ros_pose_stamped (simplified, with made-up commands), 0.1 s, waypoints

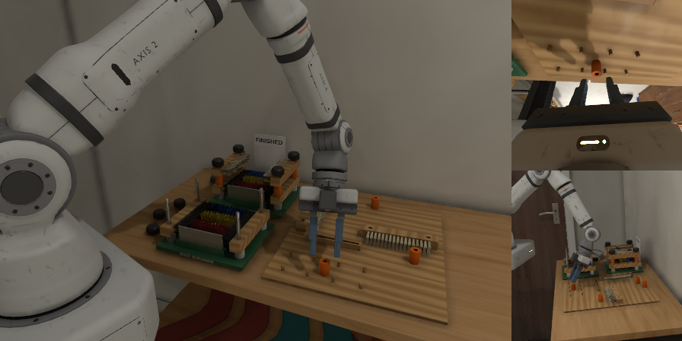R 500 -155 64, -42 -26 -87, 53 -85 0, 35. Camera -41 -498 491, 66 65 -38, 69 -72 -2
pose: {position: {x: 0.4997, y: -0.1551, z: 0.0640}, orientation: {x: 0.930, y: 0.265, z: -0.245, w: 0.069}}
gripper: {position: 0.0351}

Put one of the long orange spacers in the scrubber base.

pose: {position: {x: 0.5005, y: -0.1554, z: 0.0610}, orientation: {x: 0.931, y: 0.265, z: -0.239, w: 0.071}}
